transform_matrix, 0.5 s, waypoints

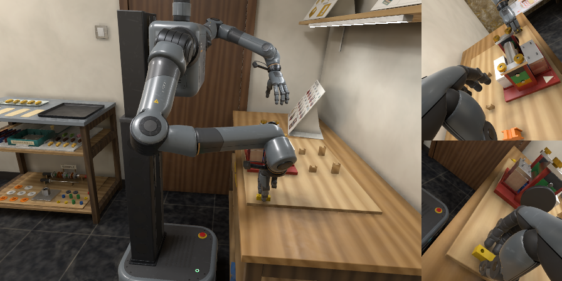R 375 -275 785, 0 1 -100, 2 100 1, 20, tips 17 29 124, 25 66 124, 6 64 125, -13 40 67. L 454 264 985, 1 -1 -100, -30 96 -1, 96, tips 17 21 117, 30 -114 118, 6 -116 120, -19 -115 116. Base. Camera 238 -1076 1283, -5 93 -37, 100 7 4
right matrix: -1.000 0.025 0.004 0.375 0.025 1.000 0.005 -0.275 -0.004 0.005 -1.000 0.785; gripper: 0.020; thumb: 0.017 0.029 0.124; index: 0.025 0.066 0.124; middle: 0.006 0.064 0.125; ring: -0.013 0.040 0.067
left matrix: -0.955 -0.295 0.007 0.454 -0.295 0.955 -0.006 0.264 -0.006 -0.008 -1.000 0.985; gripper: 0.096; thumb: 0.017 0.021 0.117; index: 0.030 -0.114 0.118; middle: 0.006 -0.116 0.120; ring: -0.019 -0.115 0.116
base: 0.000 0.000 0.000

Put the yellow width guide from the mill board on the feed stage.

right matrix: -1.000 0.024 0.007 0.376 0.024 1.000 0.004 -0.275 -0.007 0.004 -1.000 0.780; gripper: 0.000; thumb: 0.017 0.034 0.124; index: 0.025 0.059 0.124; middle: 0.006 0.058 0.124
left matrix: -0.957 -0.291 0.009 0.454 -0.291 0.957 -0.001 0.265 -0.008 -0.003 -1.000 0.986; thumb: 0.017 0.022 0.117; index: 0.030 -0.114 0.119; ring: -0.019 -0.116 0.116
base: 0.000 0.000 0.001
